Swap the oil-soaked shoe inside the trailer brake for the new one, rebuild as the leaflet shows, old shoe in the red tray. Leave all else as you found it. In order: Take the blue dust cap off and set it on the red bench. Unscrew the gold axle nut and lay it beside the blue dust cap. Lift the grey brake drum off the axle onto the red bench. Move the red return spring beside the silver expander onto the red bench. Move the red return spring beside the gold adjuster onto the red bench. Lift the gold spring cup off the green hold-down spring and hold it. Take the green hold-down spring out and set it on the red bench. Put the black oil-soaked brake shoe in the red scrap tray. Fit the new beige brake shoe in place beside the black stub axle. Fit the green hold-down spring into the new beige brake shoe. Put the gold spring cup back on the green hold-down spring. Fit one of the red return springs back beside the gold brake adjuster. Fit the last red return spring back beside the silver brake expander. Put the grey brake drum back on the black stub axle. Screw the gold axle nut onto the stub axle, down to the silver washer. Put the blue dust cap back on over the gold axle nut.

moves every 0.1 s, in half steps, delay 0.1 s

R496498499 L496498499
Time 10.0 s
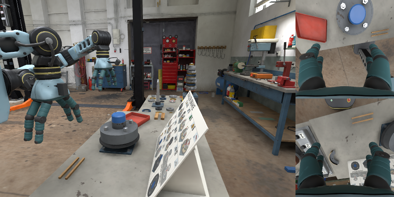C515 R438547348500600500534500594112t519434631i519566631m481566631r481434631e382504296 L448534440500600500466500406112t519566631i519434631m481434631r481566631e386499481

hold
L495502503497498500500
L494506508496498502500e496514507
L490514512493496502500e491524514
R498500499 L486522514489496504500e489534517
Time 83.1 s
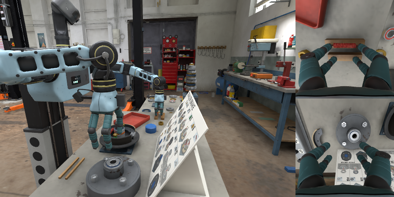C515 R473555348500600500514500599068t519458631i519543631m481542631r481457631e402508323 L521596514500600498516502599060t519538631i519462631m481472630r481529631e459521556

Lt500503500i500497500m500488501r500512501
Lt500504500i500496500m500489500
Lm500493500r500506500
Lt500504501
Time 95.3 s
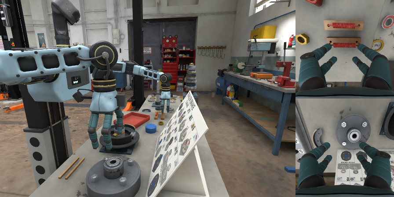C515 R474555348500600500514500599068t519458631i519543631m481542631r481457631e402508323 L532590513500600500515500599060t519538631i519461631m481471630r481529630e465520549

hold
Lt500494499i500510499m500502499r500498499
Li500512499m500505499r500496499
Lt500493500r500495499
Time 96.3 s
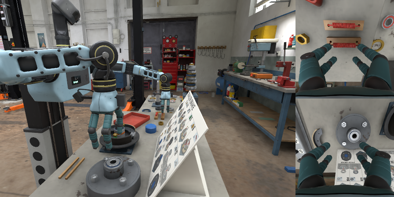C515 R474555348500600500514500599068t519458631i519543631m481542631r481457631e402508323 L532590513500600500515500599060t519538631i519461631m481471630r481529630e465520549

Lt500496500i500507499m500498500r500502500
Lt500494500i500511499m500503500r500497500
Lt500493499m500505499r500495499
Li500512498
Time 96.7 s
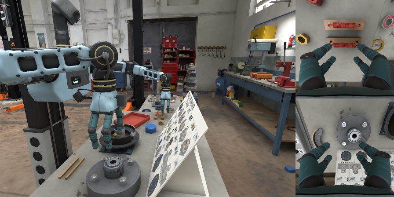C515 R474555348500600500514500599068t519458631i519543631m481542631r481457631e402508323 L532590513500600500515500599060t519538631i519461631m481469631r481531631e465520548

hold
Lt500494500i500511499m500499500r500501500
Lt500496500i500507500m500496501r500504501
L499506502497500500500t500497500i500506500m500495501r500505501
L500514500496502499500i500505500m500495501r500505501
L500520500t500495500i500508500m500499500r500500499
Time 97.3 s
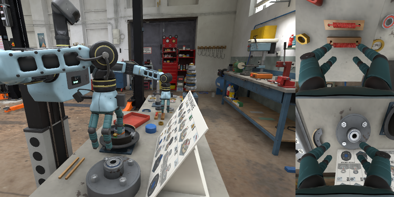C515 R474555348500600500514500599068t519458631i519543631m481542631r481457631e402508323 L532590513500600500515500599061t519538631i519461631m481470631r481531631e465520548

L498522499t500493499i500511499m500504499r500496499
L497524500498500499500
L497522500i500512499
L497516500
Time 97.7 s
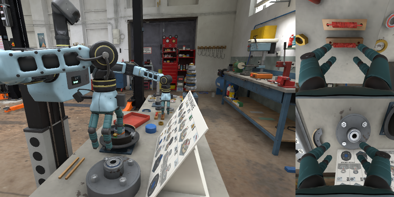C515 R474555348500600500514500599068t519458631i519543631m481542631r481457631e402508323 L532594512501600498515502599060t519538631i519461631m481470630r481530630e465521548

Li500510499m500500501r500500501
Lt500494500i500509499m500498500r500502500
Lt500495500i500508499r500503500
Lt500496500i500507499m500496500r500504500
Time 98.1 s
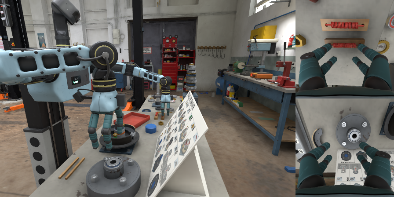C515 R474555348500600500514500599068t519458631i519543631m481542631r481457631e402508323 L532596512501600498515502599060t519538631i519461631m481471630r481529631e465522548

Li500506499
L499500502t500495500i500508500m500499501r500501501
Lt500497500i500505500m500498500r500502500
Lt500501500i500501500m500494500r500506500
Lt500504500i500498500m500490500r500509500
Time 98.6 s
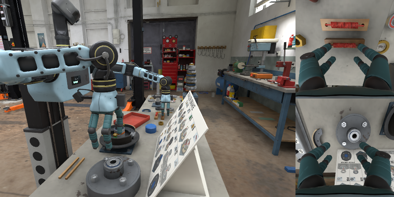C515 R474555348500600500514500599068t519458631i519543631m481542631r481457631e402508323 L532596512501600498515502599061t519538631i519461631m481468631r481533631e465522548

Li500497500
Lt500504500r500506500
Lt500503500
hold
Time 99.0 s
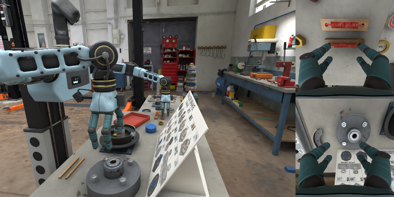C515 R474555348500600500514500599068t519458631i519543631m481542631r481457631e402508323 L532596512501600498515502599067t519542631i519459631m481459631r481541631e465522548

R500500500t500505500i500494500m500495500r500506500 L497494500
R512500495t500511500i500488500m500489500r500512500 L497470500
R527498486t500511500i500488500m500489500 L495442496t500494500i500506500m500506500r500493500
R547498477t500512500i500488500m500488500r500512500 L484410479t500488500i500512500m500513500r500487500e498464512
R558498470t500512500i500488500m500488500r500512500 L470394455t500488500i500512500e500456510
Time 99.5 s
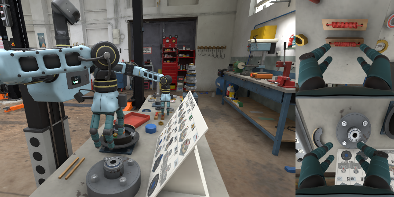C515 R475555347500600500514500599052t519466631i519534631m481535631r481466631e403508323 L532592512501600498515502599067t519542631i519459631m481459631r481541631e465521549

R558500470t500504499i500495499m500495499r500505499 L453392428t500488500i500512500m500512500r500488500
R549500475t500515495i500478493m500478493r500522493 L441400408t500488500i500512500m500512500r500488500
R531498484t500503499i500496499m500495499r500505499 L431410394t500489500i500511500m500511500r500489500
Rt500515495i500479492m500478492r500522492 L426420388t500497499i500506499m500505499r500495499
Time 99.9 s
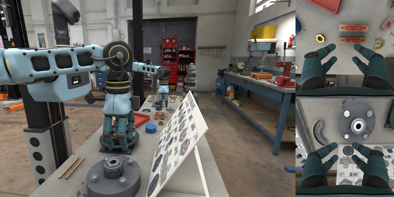C515 R484555343499600500514500599030t519477630i519523630m481524630r481477630e410507324 L526577503502600498515502599038t519527631i519472631m481473631r481527631e464515550

Rt500497503i500505503m500504503r500495503 L425426384t500496500i500504500m500503500r500497500
Rt500507499i500489497m500488497r500511497 L423430382500500503500i500504499m500503499r500497499
Rt500493503i500510504m500510504r500489504e504500501 L423432380t500494499i500509498m500508498r500492498e535474448
L423434377t500499500i500502500m500501500r500499500
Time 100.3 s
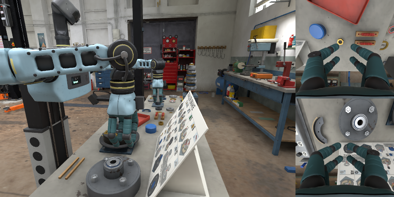C515 R486555342500600500514500599014t519484630i519514628m481513629r481487629e412507325 L516565486501600498515501599025t519521631i519480631m481479631r481521631e467512547

Rr500490503 L423438377t500497499i500506499m500505499r500495499
L420440377t500501501i500497501m500498501r500502501
Ri500502501 L420442377m500498501r500502501
L420444377500500500500e532468407
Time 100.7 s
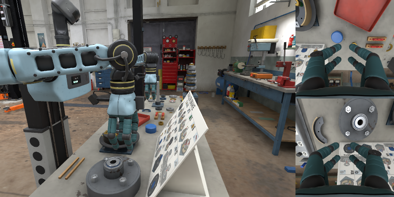C515 R486555342500600500514500599024t519479631i519520630m481520631r481480631e412507325 L504555467501600499515501599017t519518630i519485630m481484630r481516630e472508537

L420446377
L420448377
L419452374
L419456374499500502500
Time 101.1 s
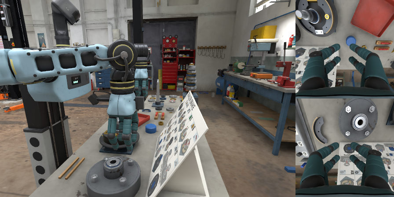C515 R486555342500600500514500599025t519479631i519521631m481521631r481479631e412507325 L492546448501600499515500599021t519519631i519482631m481481631r481519631e477503522

L419462374
L418470373e490472373
L418486373499500502500
L417504375
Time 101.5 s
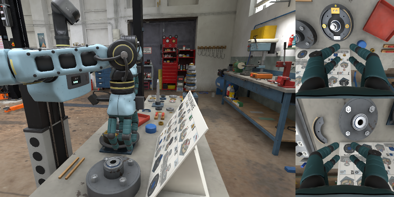C515 R486555342500600500514500599026t519479631i519521631m481521631r481479631e412507325 L480540428500600500515500599021t519519631i519481631m481481631r481519631e478499503

L423536385
L435570400
L452604427498500499500
L467630452e486554447
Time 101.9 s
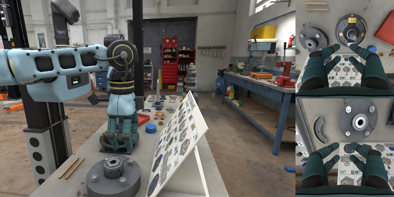C515 R486555341500600500514500599026t519479631i519521631m481521631r481479631e412507325 L468544409500600500515500599021t519519631i519481631m481481631r481519631e474498485

Re502494501 L482644475e494560472
L490646490
L496628499
L497602503
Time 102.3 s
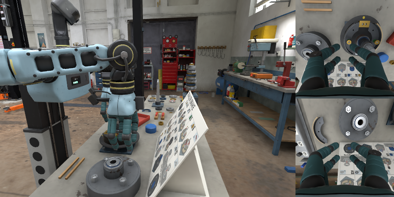C515 R486555342500600500514500599026t519479631i519521631m481521631r481479631e412507325 L464564402500600501515499599021t519519631i519481631m481481631r481519631e472507478

L497564503
hold
hold
hold
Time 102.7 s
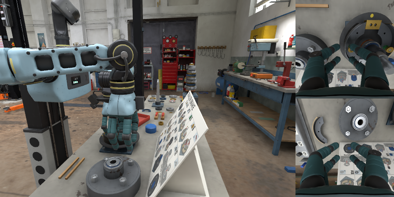C515 R486555342500600500514500599026t519479631i519521631m481521631r481479631e412506325 L464577402500600500515500599021t519519631i519481631m481481631r481519631e472513478

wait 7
L499500504
hold
hold
hold
L500518503
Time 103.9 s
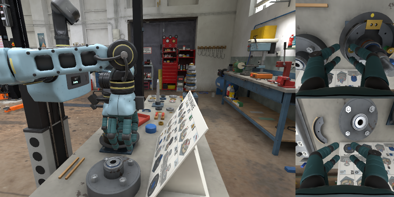C515 R486555342500600500514500599026t519479631i519521631m481521631r481479631e412506325 L464578402500600500515500599021t519519631i519481631m481481631r481519631e472513478

L500536503t500495500i500504500m500504500r500496500
L500546503
L499542504t500495500i500504500m500504500r500496500
Lt500495500i500504500m500504500r500496500
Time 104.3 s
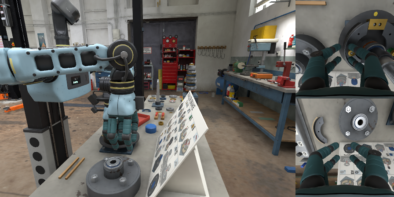C515 R486555342500600500514500599026t519479631i519521631m481521631r481479631e412506325 L464583402500600500515500599014t519515631i519484631m481484631r481516631e472516478

L497514503t500495500i500504500m500504500r500496500
Lt500495500i500504500m500504500r500496500
Lt500495500i500504500m500504500r500496500
L499500502t500495500i500504500m500504500r500496500
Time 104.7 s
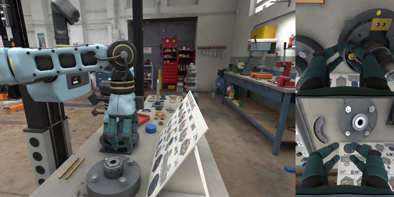C515 R486555342500600500514500599026t519479631i519521631m481521631r481479631e412506325 L464585402500600500515500599005t519510631i519488631m481488631r481512631e472517478

Lt500500499i500505500m500504500r500496500
Lt500500499i500499500m500499500r500496500
Lt500492497i500509496m500509496r500492497
Lt500479489i500527484m500526484r500474484
Lt500470481i500540469m500540469r500461469
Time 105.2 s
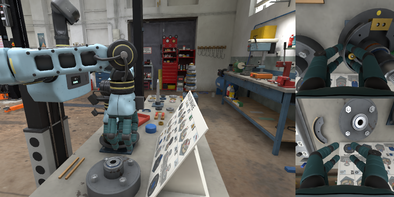C515 R486555342500600500514500599026t519479631i519521631m481521631r481479631e412506325 L464585402500600500515500599003t519509631i519489631m481489631r481509631e472517478

Lt500469478i500543463m500542464r500459464
Lr500460465
L499496502
L499490504492500501500
L498484506485500503500
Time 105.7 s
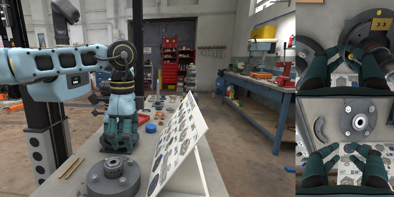C515 R486555342500600500514500599026t519479631i519521631m481521631r481479631e412506325 L464586402500600500515500599000t519506630i519491630m481492630r481507630e472517478

L498484506485500503500
R497498503 L499484504489500501500
hold
L499496502
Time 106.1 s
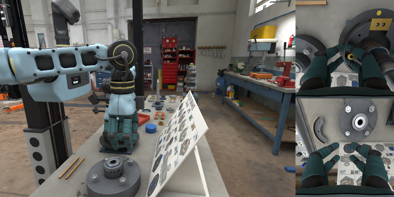C515 R486555342500600500514500599026t519479631i519521631m481521631r481479631e412506325 L464584403499600492515508599000t519506630i519491630m481492630r481507630e474517482

hold
hold
L497506500508500499500e492494481
L497512497515500497500t500476486i500535475m500534476r500467476
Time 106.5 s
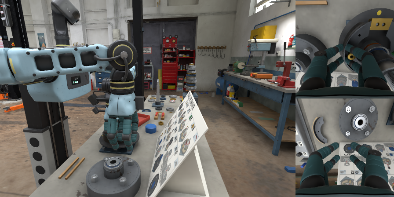C515 R486555342500600500514500599026t519479631i519521631m481521631r481479631e412506325 L464584403499600492515508599000t519506630i519491630m481492630r481507630e474517482

L497512497517500498500t500491496i500513494m500513494r500488494
Lt500501500i500499500m500499500r500501500
Lt500503500i500497500m500497500r500503500
Lt500505500i500495500m500495500r500504500
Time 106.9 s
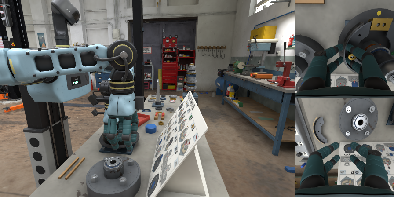C515 R486555341500600500514500599026t519479631i519521631m481521631r481479631e412507325 L464585402500600500515500599002t519508631i519490631m481490631r481509631e472517478

Lt500511500i500490500m500490500r500510500
Lt500511500r500511500
Lt500507500i500495500m500494500r500507500
Lt500502500
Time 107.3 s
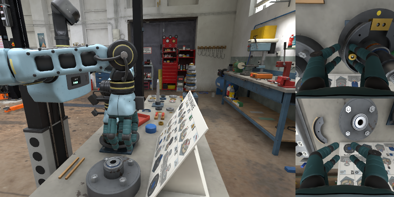C515 R486555342500600500514500599026t519479631i519521631m481521631r481479631e412507325 L464585402500600500515500599021t519519631i519481631m481482631r481518631e472517477

hold
L497496503
L497484503
L499464502t500501500i500499500r500501500
L500436503498502499500
L499408502500506500500
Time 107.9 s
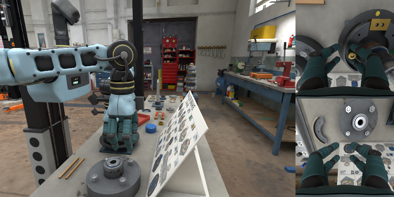C515 R486555342500600500514500599026t519479631i519521631m481521631r481479631e412507325 L464584402500600500515500599022t519519631i519481631m481481631r481519631e472516478

L497384503500520500500
L497372503500536500500e500440503
L497382503500566500500e499446502
L497408503500590500500e497458497
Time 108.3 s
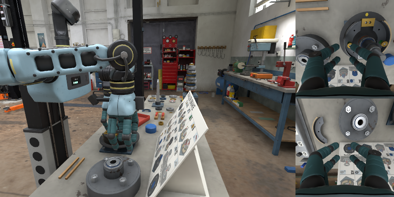C515 R486555342500600500514500599026t519479631i519521631m481521631r481479631e412507325 L464568402500600500522500597024t519520631i519480631m481481631r481520631e473509479

L499450502500614500500e497480495
L497490503500626500500
L499528502501634498500
L499558502501636498500
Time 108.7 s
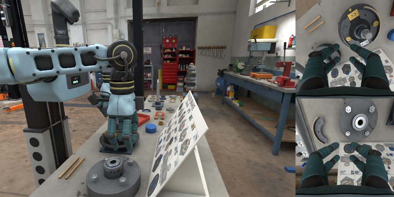C515 R486555342500600500514500599026t519479631i519521631m481521631r481479631e412506325 L464557402500600499569501573024t519520631i519480631m481481631r481520631e472504479

L496582502500632500500
L496594502500622500500e498546496
L496588502500590500500e497540495
L497570503498556499500e498528499
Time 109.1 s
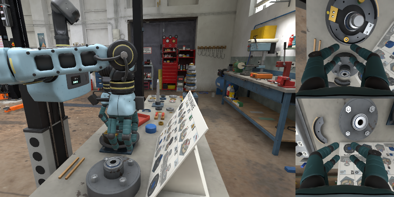C515 R486555342500600500514500599026t519479631i519521631m481521631r481479631e412506325 L464568402500600500599500511024t519520631i519480631m481481631r481520631e473510478

L497544503
L497522503498510499500
hold
hold
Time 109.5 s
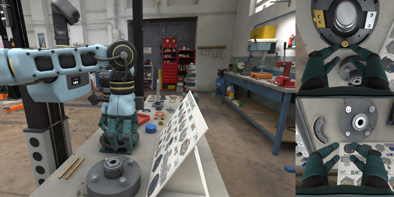C515 R486555342500600500514500599026t519479631i519521631m481521631r481479631e412507325 L464577402500600500599500486024t519520631i519480631m481481631r481520631e472514478

hold
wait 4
L499512502
L500524500
L499530502
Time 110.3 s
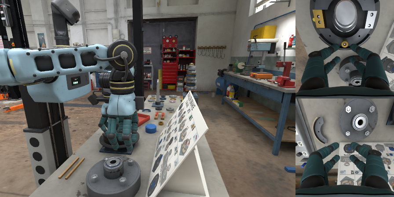C515 R486555342500600500514500599026t519479631i519521631m481521631r481479631e412507325 L464578402500600500599500486024t519520631i519480631m481481631r481520631e472514478

L499526502t500496500i500505500m500504500r500496500
L499518502
L499510502t500496500i500505500
Lt500496500i500501500m500504500r500496500
